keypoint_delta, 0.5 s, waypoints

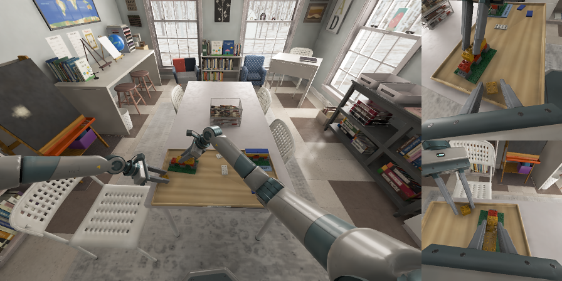R -156 638 541, -64 76 10, 16 0 99, 31. L -238 676 448, 58 77 28, 44 0 -90, 48. Base. Camera 713, 0 68 73, 100 0 0

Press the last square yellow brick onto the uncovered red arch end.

R500505500506501531497501471 L500505501500499501499498501 B501500500
